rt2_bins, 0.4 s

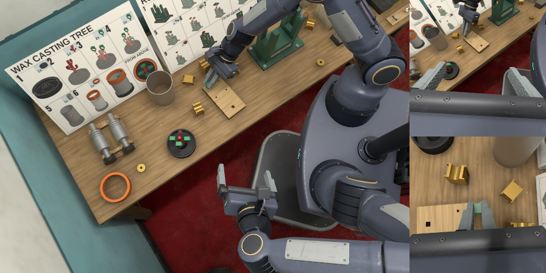R 530 -115 865, 33 46 -83, 81 -58 0, 12. L 348 208 1103, 25 -76 -60, -97 -16 -20, 110. Base. Camera 399 347 1873, 9 -25 -96, -96 -27 -2

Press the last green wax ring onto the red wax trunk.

0 132 145 185 128 128 112 255 128 128 128 128 128 128 0 128 128 128
